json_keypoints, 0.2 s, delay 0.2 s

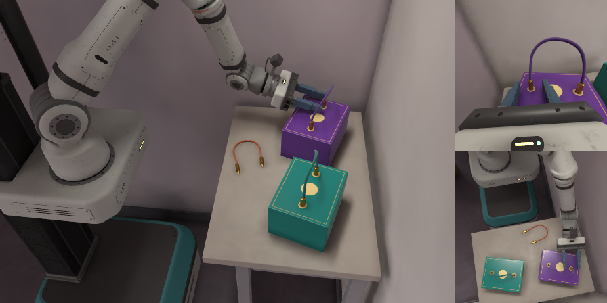R 647 248 817, 96 -12 -26, -13 -99 -1, 46. Camera 575 -630 1498, -15 69 -71, 99 15 -6
{"arm": {"points": [532.3, 262.4, 847.9, 651.6, 280.6, 817.2, 643.0, 215.0, 816.4]}}

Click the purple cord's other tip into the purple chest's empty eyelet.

{"arm": {"points": [490.7, 268.4, 906.6, 611.6, 298.4, 876.6, 600.0, 209.0, 875.5]}}
